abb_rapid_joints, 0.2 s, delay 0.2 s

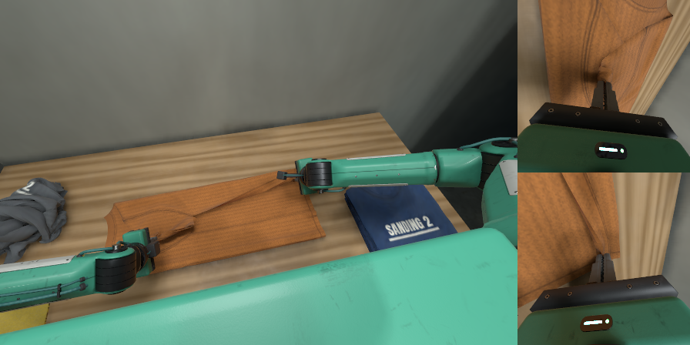R joints 58 53 -97 113 -157 61 -8, 547 -246 831, 53 0 -85, 85 0 53, 3. L joints 56 60 -110 132 5 -70 9, 405 248 842, 55 -1 -83, 83 2 55, 3. Torso joints 729. Base. Head -12 54. Camera 126 -14 1509, 57 -12 -82, -20 -98 0
T_ROB_R: MoveAbsJ [57.5,52.8,-96.6,113.1,-157.2,60.5,-7.6], vmax, fine, tool0;
T_ROB_R: g_MoveTo 2.6;
T_ROB_L: MoveAbsJ [56.3,60.0,-110.4,132.5,4.8,-69.8,9.3], vmax, fine, tool0;
T_ROB_L: g_MoveTo 3.2;
Set_torso [728.9];
Set_base [0.0,0.0,0.0];
Set_head [-11.6,54.5];

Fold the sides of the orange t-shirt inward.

T_ROB_R: MoveAbsJ [56.9,52.7,-96.6,112.9,-158.6,60.3,-7.0], vmax, fine, tool0;
T_ROB_R: g_MoveTo 2.0;
T_ROB_L: MoveAbsJ [54.9,59.4,-110.7,131.3,2.2,-69.7,10.3], vmax, fine, tool0;
T_ROB_L: g_MoveTo 0.8;
Set_base [0.1,0.0,0.0];
